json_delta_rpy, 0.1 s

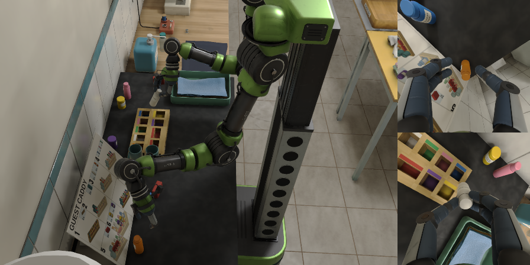R 465 -196 145, 45 2 -89, 59 -76 28, 16, tips 0 -16 145, 12 17 147, -12 17 146. L 432 477 147, 0 0 -100, -71 71 0, 43, tips 0 30 146, 12 -29 147, -12 -30 147. Base. Camera 234 1195 1416, 2 -67 -74, -100 -5 2

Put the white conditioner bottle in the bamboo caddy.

{"right": {"position": {"x": -0.5, "y": 3.8, "z": 0.1}, "rotation": {"roll": -1.5, "pitch": -1.5, "yaw": 3.1}, "grip": 0.01}}
